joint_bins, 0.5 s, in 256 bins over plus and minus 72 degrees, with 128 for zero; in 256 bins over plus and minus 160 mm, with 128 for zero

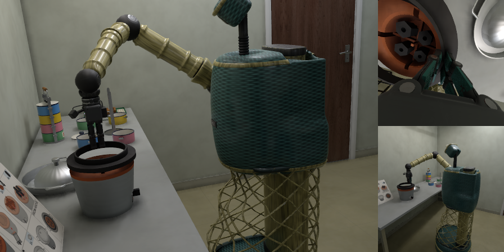R joints 128 11 58 96 128 68 62, 693 114 218, 0 0 -100, 8 -100 0, 9. Torso joints 541. Base. Camera 686 1503 639, -23 -93 -27, -96 26 -8

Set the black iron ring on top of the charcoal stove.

127 129 128 129 127 126 128 0 128 128 128 128
